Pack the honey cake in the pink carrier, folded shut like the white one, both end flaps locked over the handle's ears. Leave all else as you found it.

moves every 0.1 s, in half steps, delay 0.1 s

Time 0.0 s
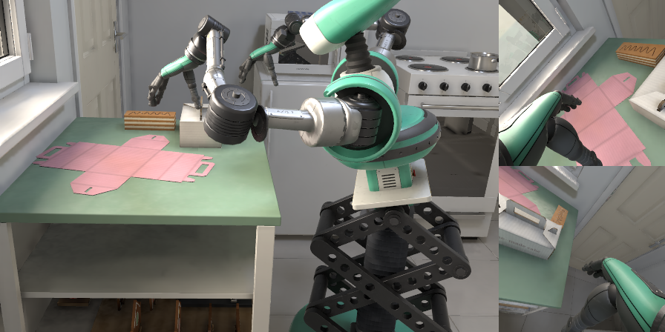C521 R513594683500600499403500525096t515488623i521606624m504606625r487607622l472604602e621545687 L456588585500600501597500475096t515512623i521394624m504394625r487393622l472396602e493573500

hold
L478518497500510500500
L442544491500528500500
L412566486500540500500
L404572487500544500500
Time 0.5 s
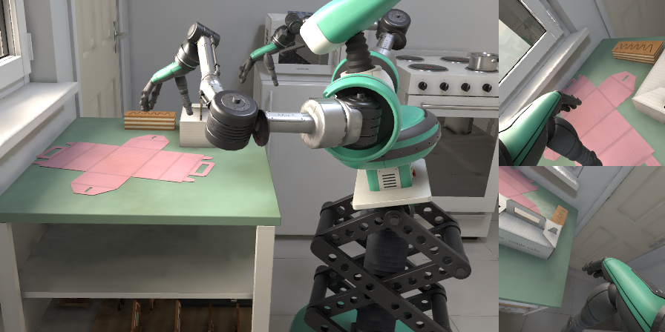C521 R513594683500600499403500525096t515488623i521606624m504606625r487607622l472604602e621545687 L449594584500600500593500463096t515512623i521394624m504394625r487393622l472396602e494576498

L404572487500544500500
L407572488500544500500
L418572489501540502500
L433574490501532502500e494524519
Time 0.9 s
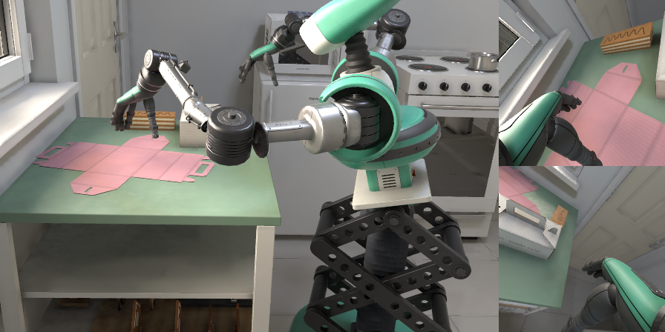C521 R513594683500600499403500525096t515488623i521606624m504606625r487607622l472604602e621546687 L429609582501600500577499437096t515512623i521394624m504394625r487393622l472396602e493584498

L456570494501520502500
R502498499 L480562497
L498550501
L502538499
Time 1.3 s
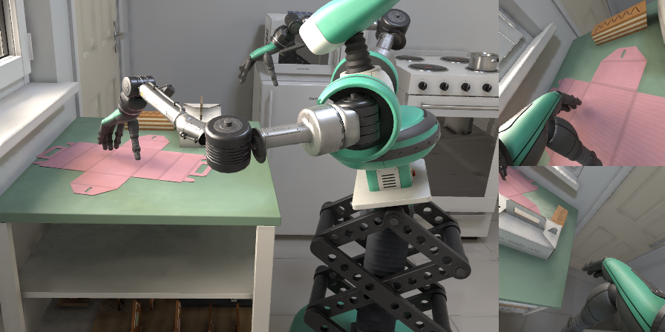C521 R513594683500600499403500525096t515488623i521606624m504606625r487607622l472604602e621546687 L421623581500600500569500428096t515512623i521394624m504394625r487393622l472396602e493589501

L500524500
hold
hold
hold
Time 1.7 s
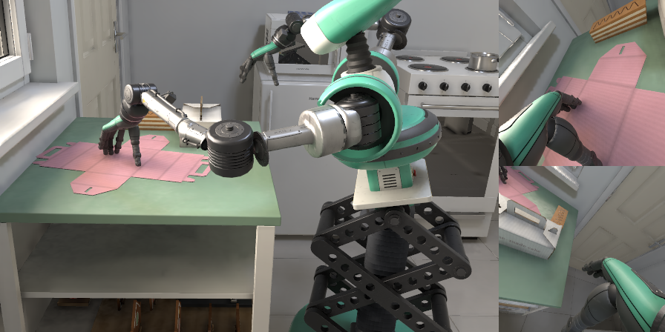C521 R513594683500600499403500525096t515488623i521606624m504606625r487607622l472604602e621545687 L422625581499600501569502428096t515512623i521394624m504394625r487393622l472396602e494591500

L503510497
L512510481497494497500
L524510460497488497500
L533508444499482496500m499503502
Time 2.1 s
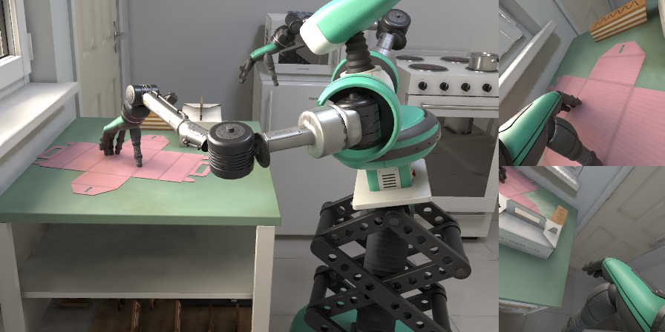C521 R513594683500600499403500525096t515488623i521606624m504606625r487607622l472604602e621546687 L423626579498600501571502429096t515512623i521394624m505389624r487393622l472396602e494592498

L541506435498480494500m499506502
L548506432498476494500m499507502
L556508431497474497500m499508502
L563508431497472497500t500501500m499509502e549486430
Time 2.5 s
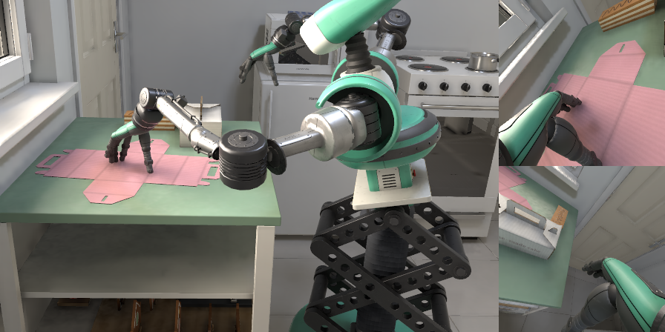C521 R513594683500600499403500525096t515488623i521606624m504606625r487607622l472604602e621546687 L431626566498600501580502441096t515512623i521394624m504389625r487393622l472396602e500592486

L565506432499472496500m499509502
L569506437498472494500m499510502
L573508442498472494500
L578508449498470494500
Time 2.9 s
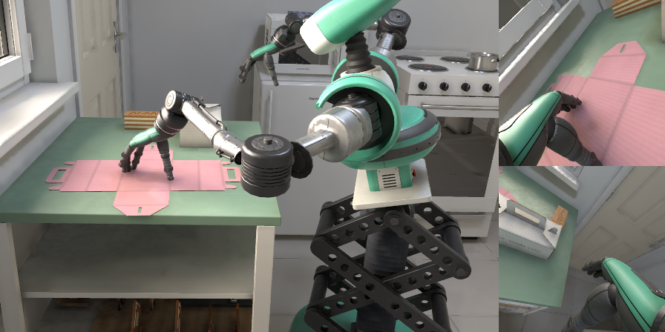C521 R513594683500600499403500525096t515488623i521606624m504606625r487607622l472604602e621546687 L444626554498600501590503457096t515513623i521394624m504392625r487393622l472396602e511589472

L578506456498470494500m500508501
L578506464498472494500
L576506469498474494500m500508501
L572506477498476494500
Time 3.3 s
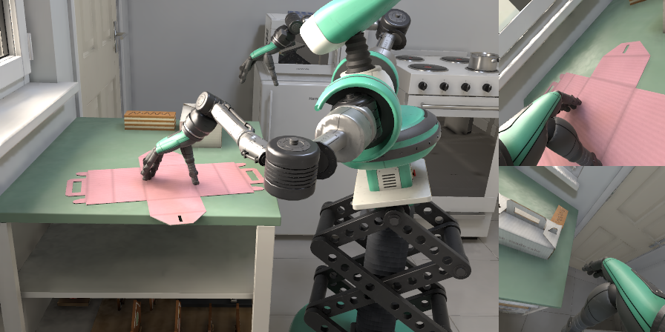C521 R513594683500600499403500525096t515488623i521606624m504606625r487607622l472604602e621546687 L460626545498600501597503475096t515513623i521394624m504394625r487393622l472396602e522586463

L567506481498476494500
L561506487498480494500
L550506491498482494500m500506502
L532506495
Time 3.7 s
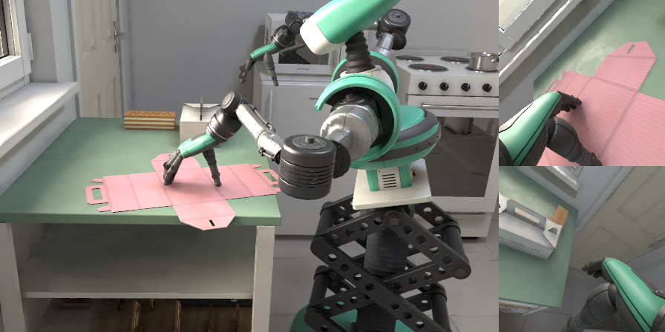C521 R513594683500600499403500525096t515488623i521606624m504606625r487607622l472604602e621545687 L472626542498600500599502490096t515513623i521394624m504395625r487393622l472396602e528584459

Lm500505502
hold
hold
R500494500 L503500497
R502480499e502508516 L503486497501498496500e504488501
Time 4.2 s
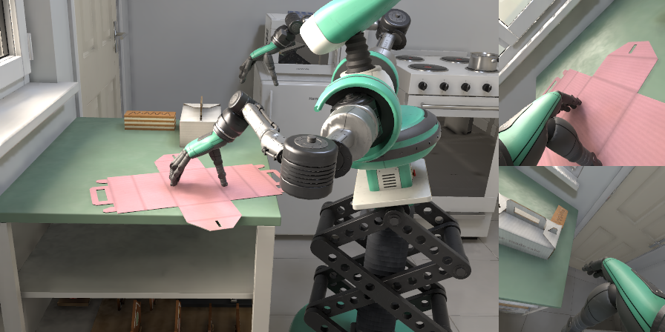C521 R513594683500600499403500525096t515488623i521606624m504606625r487607622l472604602e621545687 L475626542498600500600502493096t515513623i521394624m504393626r487393622l472396602e529584459

R504460499501500502500e501504527 L504468499501498497500m500506501e507474502
R504444501e500490530 L503448501500500500500m500500499e508464504
R504442501e494482525 L504440499m500496499e506464504
R500446500500500500500e491482522 L502444499500500500500m500495499e506468504
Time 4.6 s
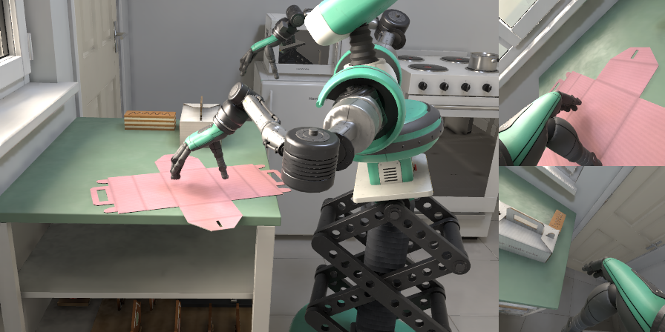C521 R513587683499600499403499525096t515488623i521606624m504606625r487607622l472604602e621546691 L475619541499600500600501493096t515513623i521394624m504399627r487393622l472396602e530579459

R498454501e491482518 L497454499m500496499e506470504
R498460501e493482515 L498460501e506472504
R500462500e491484516 L500462500e505474507
R498464501e488486515 L500464500e505478507
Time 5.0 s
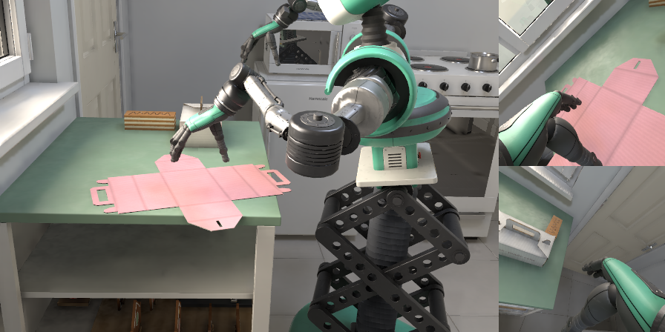C521 R513576683499600500403499525096t515488623i521606624m504606625r487607622l472604602e620542695 L475609541499600500600501493096t515513623i521394624m504394625r487393622l472396602e531573460

R498472501499500498500e488490513 L500472500499500498500e505484509
R498490501e491496510 Le505496507
Re496502506 L498498501
R498504501
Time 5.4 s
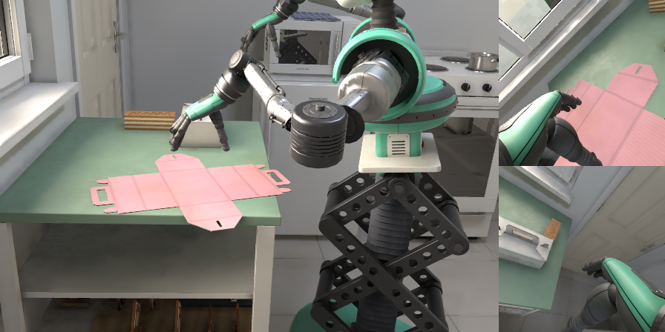C521 R513571683500600499403500524096t515488623i521606624m504606625r487607622l472604602e618540698 L475603541500600500600500493096t515513623i521394624m504394625r487393622l472396602e532569461

hold
hold
hold
B500499503
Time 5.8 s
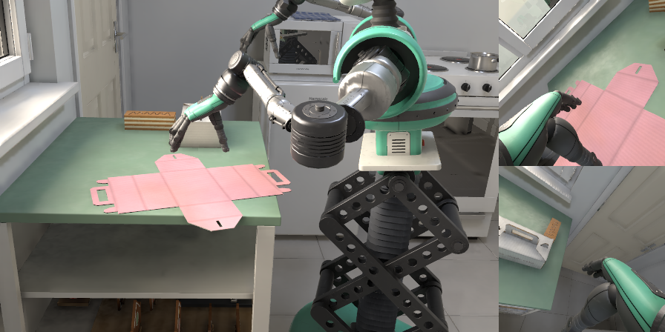C521 R513571683500600499403501524096t515488623i521606624m504606625r487607622l472604602e617540698 L475603541500600500600500493096t515513623i521394624m504394625r487393622l472396602e532570461

B499498509
B498497518
B497495527
B496493535
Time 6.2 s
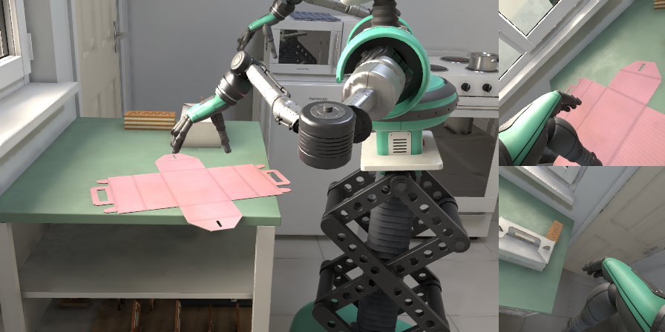C521 R510571681500600499402500521096t515488623i521606624m504606625r487607622l472604602e615540699 L477603538500600500600500497096t515513623i521394624m504394625r487393622l472396602e536570460

B495491543
B494490551
B493488559
B493487565
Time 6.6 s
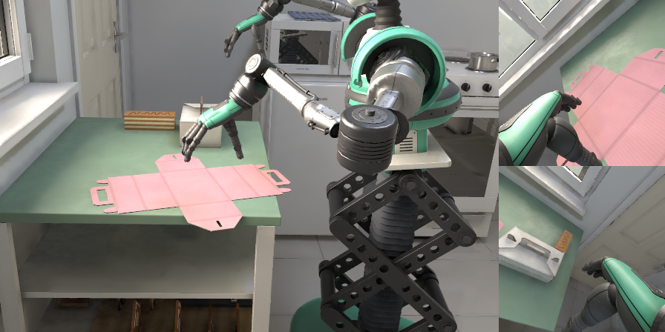C521 R499571672500600499400500508096t515488623i521606624m504606625r487607622l472604602e602540703 L485603526500600500600500510096t515513623i521394624m504394625r487393622l472396602e552570456

B493486570
B492485575
B491484579
B491483583
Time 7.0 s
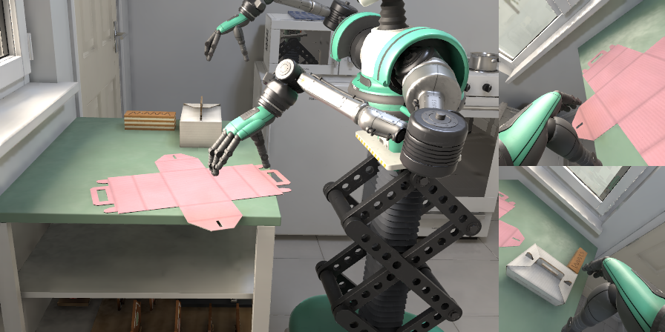C521 R485571655501600500401501488096t515488623i521606624m504606625r487607622l472604602e580540706 L501603509500600500595500530096t515513623i521394624m504394625r487393622l472396602e580570455

B491482585
B491482587
B491482587
B491483587
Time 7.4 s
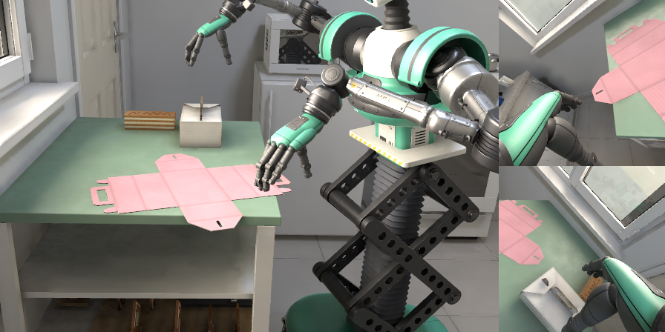C521 R474571631501600500407500464096t515488623i521606624m504606625r487607622l472604602e554540705 L525603494500600500585500552096t515513623i521394624m504394625r487393622l472396602e614570460

L500500500 B491483585
B492483583
B492483580
B492484576
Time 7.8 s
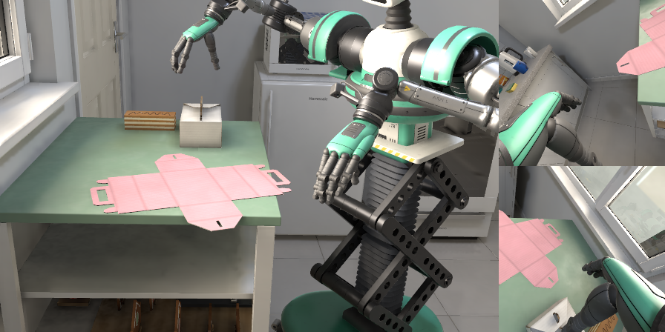C521 R468571606501600500418500442096t515488623i521606624m504606625r487607622l472604602e528540696 L551603485500600500570500571096t515513623i521394624m504394625r487393622l472396602e645570474

B492486571
B493487566
B494488559
B494490552
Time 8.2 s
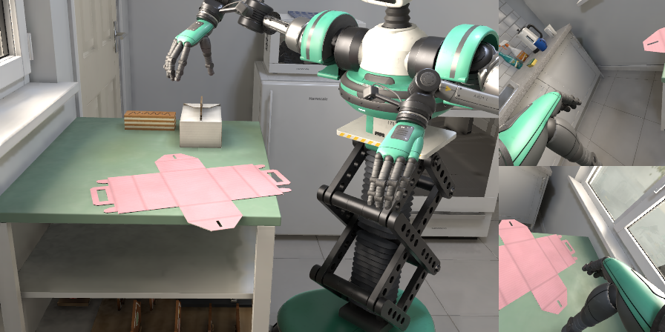C521 R468571584501600500431500427096t515488623i521606624m504606625r487607622l472604602e508540684 L573603482500600500554500584096t515513623i521394624m504394625r487393622l472396602e669570491

B495491544
B496493537
B497494528
B497497520
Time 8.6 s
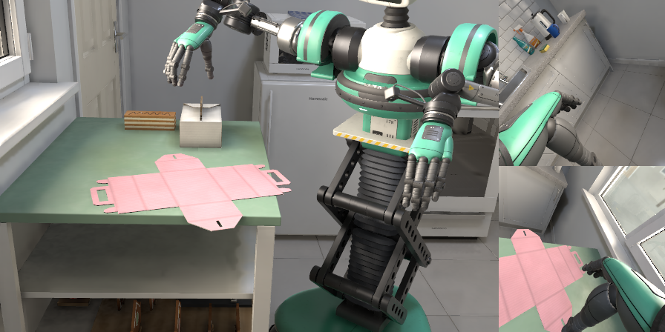C521 R470571571501600500441500419096t515488623i521606624m504606625r487607622l472604602e496540675 L587603483500600500544500590096t515513623i521394624m504394625r487393622l472396602e682570504

B498498511
hold
hold
hold
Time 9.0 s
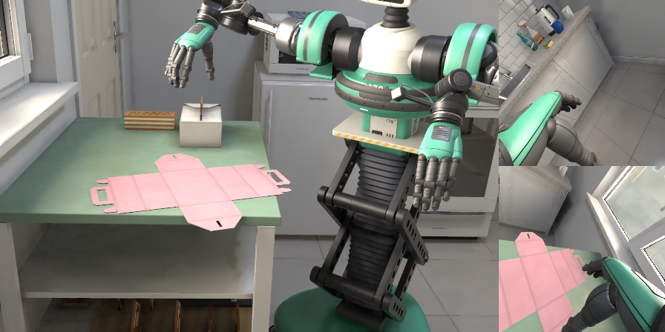C521 R471571568501600500443500418096t515488623i521606624m504606625r487607622l472604602e494540671 L591603483500600500541500591096t515513623i521394624m504394625r487393622l472396602e686570509

hold
hold
R484508533500490500500
R465516570500482500500
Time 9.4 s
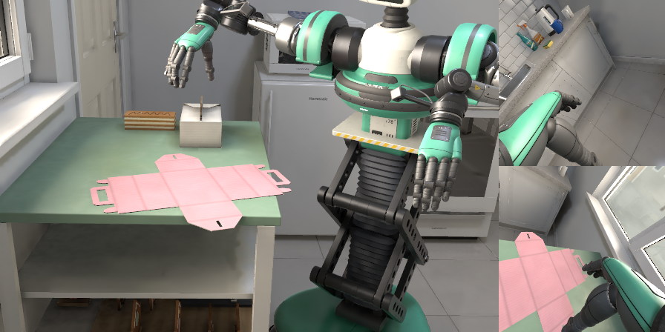C521 R471571569501600500444500417096t515488623i521606624m504606625r487607622l472604602e494540672 L590603483500600500541500591096t515513623i521394624m504394625r487393622l472396602e686570509

R451516596500480500500
R450518600500480500500
R450520598500478500500
R449522596501478502500
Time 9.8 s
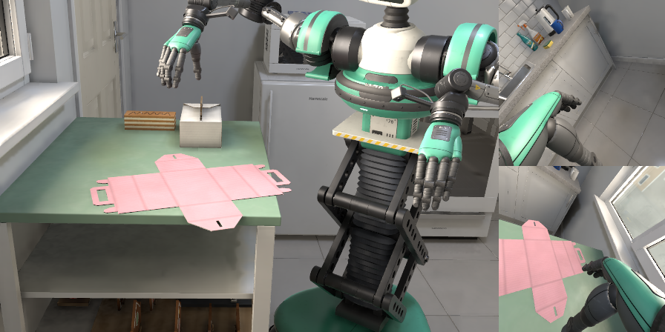C521 R461575588501600500456500410096t515488623i521606624m504606625r487607622l472604602e507532683 L590603483500600500541500591096t515513623i521394624m504394625r487393622l472396602e686570509

R449522596501476502500
R450520598502476499500
R452520598502476499500
R452522598501478502500
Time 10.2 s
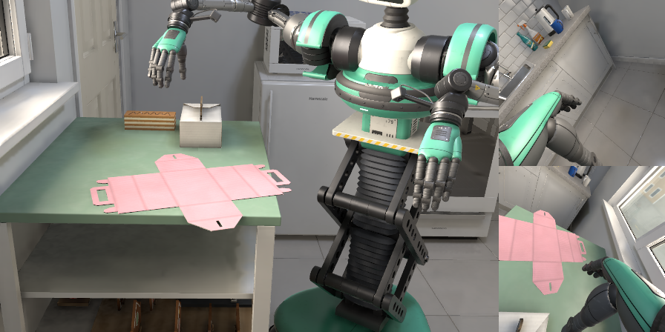C521 R451580608501600500471500404096t515488623i521606624m504606625r487607622l472604602e514535689 L590603483500600500541500591096t515513623i521394624m504394625r487393622l472396602e686570509

R451522596501478502500
R451522596503476501500
R451522596502476499500
R451522596500478500500
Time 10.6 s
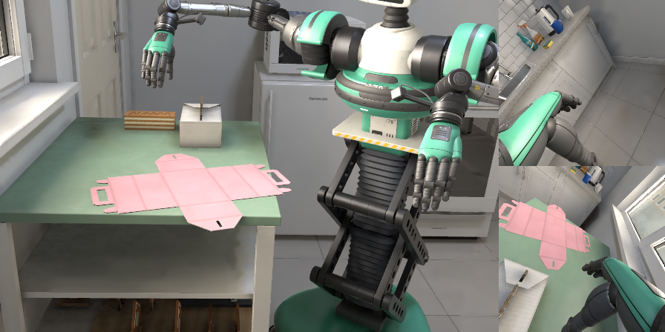C521 R441585627500600500487500401096t515488623i521606624m504606625r487607622l472604602e515539691 L590603483500600500541500591096t515513623i521394624m504394625r487393622l472396602e686570509

R452526591500478500500
R456534585501478502500
R461550577503480501500
R464566568503484501500
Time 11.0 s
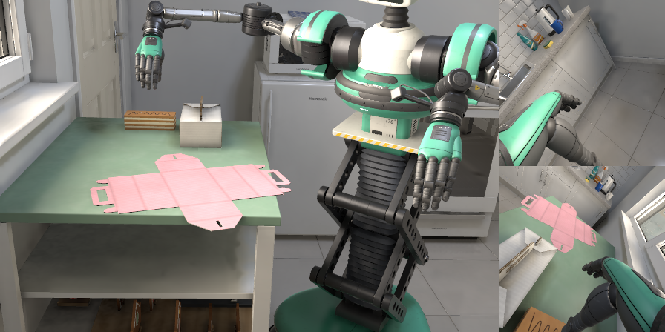C521 R432591646500600499503499400096t515488623i521606624m504606625r487607622l472604602e509544688 L590603483500600500541500591096t515513623i521394624m504394625r487393622l472396602e686570509

R469582556502488499500
R474590547500490500500
R485564531501494502500
R494528513
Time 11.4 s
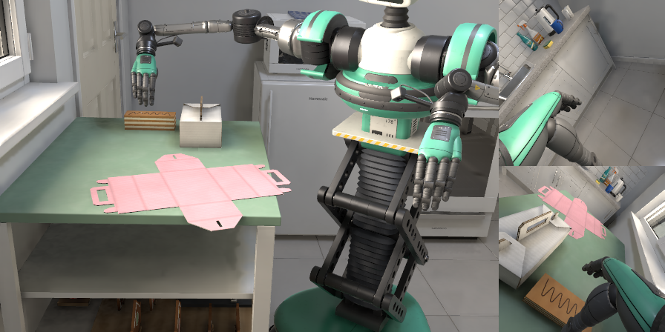C521 R426608657501600499511499401096t515488623i521606624m504606625r487607622l472604602e501549682 L590603483500600500541500591096t515513623i521394624m504394625r487393622l472396602e686570509

hold
hold
hold
hold
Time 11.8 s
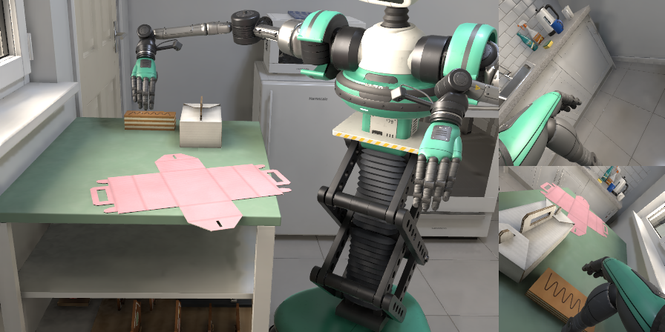C521 R426609658500600500512500401096t515488623i521606624m504606625r487607622l472604602e500549681 L590603483500600500541500591096t515513623i521394624m504394625r487393622l472396602e686570509

R500530500t500504501i500496501m500496500r500496500l500497502
R500556500t500510501i500490501m500490500r500490500l500493504
R500564500t500504501i500496501m500499500r500494500l500496502
R500554500t500518503i500492502m500494500r500493500l500495503
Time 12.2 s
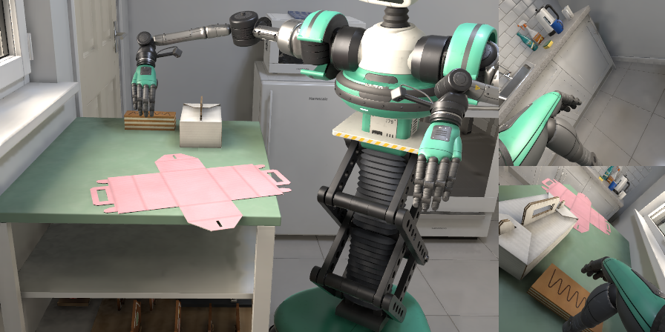C521 R426617658500600500512500401089t515495624i521598626m504600625r488600622l472600605e500550681 L590603483500600500541500591096t515513623i521394624m504394625r487393622l472396602e686570509

R500548500t500504500i500497500r500497500l500498501
R500542500i500497499r500496500l500498501
R500526500m500497500
R500510500t500505500i500499500m500497500r500499500
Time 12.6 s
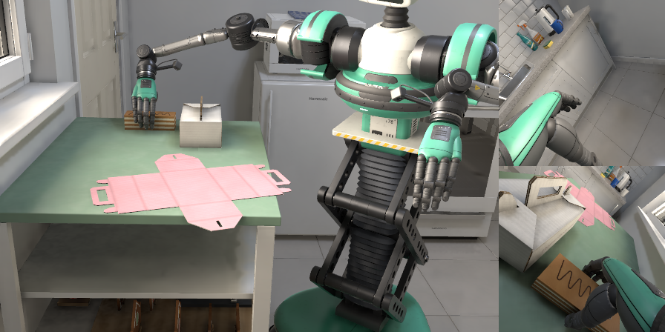C521 R426626658500600500512500401080t515501625i521594626m504596625r488595622l472596607e498553679 L590603483500600500541500591096t515513623i521394624m504394625r487393622l472396602e686570509

Rt500499500i500499500m500498500
hold
Rt501505500i500493500m500493500r500493500l500494502
Rt503519500i500484501m500487501r499484500l496494502
Ri500484501m500487501r499484500l496493502
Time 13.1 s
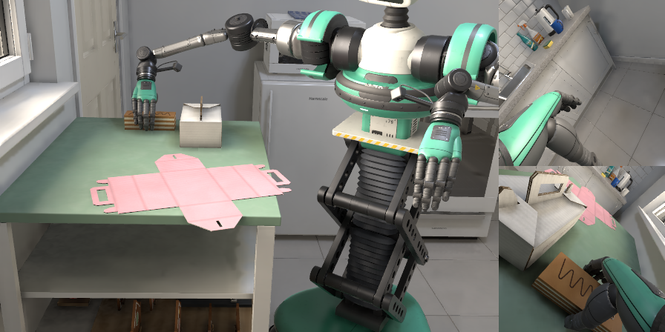C521 R426627658500600500512500401076t515501625i521592625m504593625r488593622l472594607e497553678 L590603483500600500541500591096t515513623i521394624m504394625r487393622l472396602e686570509

Ri500486500m500488500r500487500l498493502
Ri500488499m500488499r501491500l501492501
Rm500490499
Rl501496500
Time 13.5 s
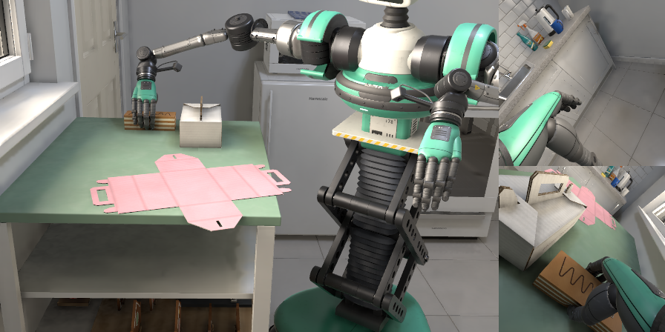C521 R426627658500600500512500401045t518516625i521575626m504577626r487576622l469584610e497553678 L590603483500600500541500591096t515513623i521394624m504394625r487393622l472396602e686570509

Rl502495500
Rl502495500
Rl501495500
Rl501496499
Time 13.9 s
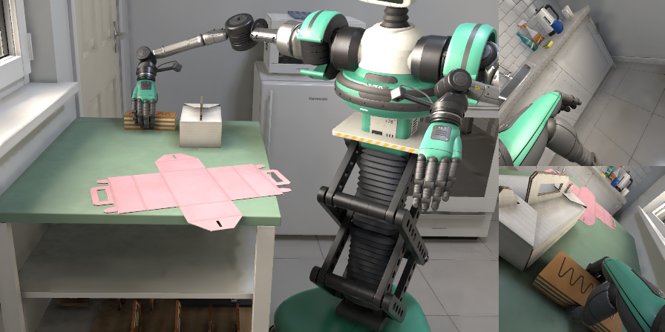C521 R426627658500600500512500401041t518516625i521572626m504572626r488573622l471577610e497553678 L590603483500600500541500591096t515513623i521394624m504394625r487393622l472396602e686570509

Rl501497499
hold
R500496500
R500476500
R502450499
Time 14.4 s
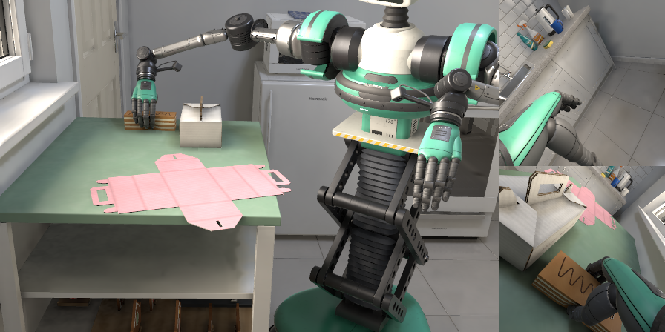C521 R426626658500600500512500401041t518516625i521571626m504571626r488573622l473573609e497553678 L590603483500600500541500591096t515513623i521394624m504394625r487393622l472396602e686570509

R503432501
R503432501
R502454499
hold
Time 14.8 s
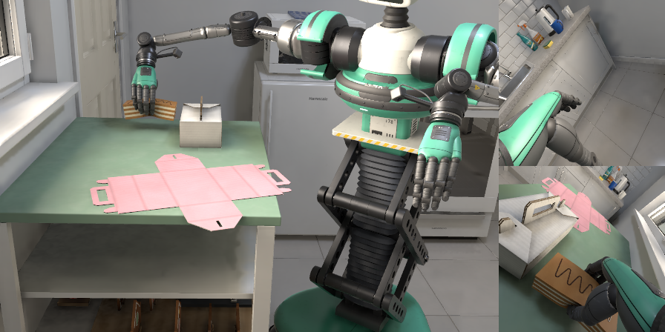C521 R426614658500600500512500401041t518516625i521571626m504571626r488573622l473573609e500550681 L590603483500600500541500591096t515513623i521394624m504394625r487393622l472396602e686570509

R500496500
hold
hold
hold
hold
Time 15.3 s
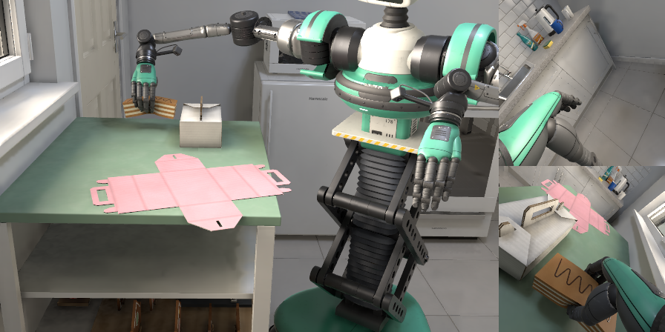C521 R426613658500600500512500401040t518516625i521571626m504571626r488573622l473573609e500550681 L590603483500600500541500591096t515513623i521394624m504394625r487393622l472396602e686570509

R490488455500512500500
R481480411500524500500
R479476386500530500500
R480476388500530500500
